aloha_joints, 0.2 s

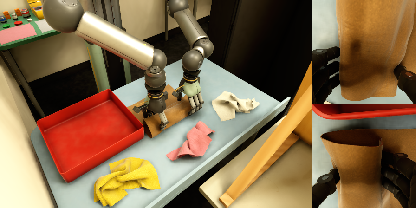R joints 64 15 -110 69 -57 -15 -36, 493 -96 26, 0 -1 -100, -100 -1 0, 57, tips 0 -42 144, 23 30 146, 0 32 146, -23 34 146. L joints 21 2 -23 65 -56 -79 77, 505 72 29, 1 0 -100, -100 -1 -1, 77, tips 0 54 145, 23 -41 146, 0 -41 147, -23 -39 147. Torso joints 916. Base. Camera 974 -440 714, -58 41 -70, 60 80 -2
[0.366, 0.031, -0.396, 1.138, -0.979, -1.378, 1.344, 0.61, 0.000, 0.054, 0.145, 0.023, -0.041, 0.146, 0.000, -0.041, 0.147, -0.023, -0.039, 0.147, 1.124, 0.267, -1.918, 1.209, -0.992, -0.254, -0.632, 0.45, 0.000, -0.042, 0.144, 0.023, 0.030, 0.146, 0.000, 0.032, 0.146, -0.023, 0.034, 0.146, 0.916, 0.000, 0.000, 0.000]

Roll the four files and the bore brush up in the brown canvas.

[0.369, 0.034, -0.405, 1.129, -0.971, -1.369, 1.340, 0.49, 0.000, 0.044, 0.146, 0.023, -0.037, 0.146, 0.000, -0.037, 0.147, -0.023, -0.035, 0.147, 1.122, 0.261, -1.919, 1.195, -0.992, -0.246, -0.637, 0.33, 0.000, -0.031, 0.143, 0.023, 0.025, 0.145, 0.000, 0.026, 0.146, -0.023, 0.026, 0.145, 0.915, 0.000, 0.000, 0.000]
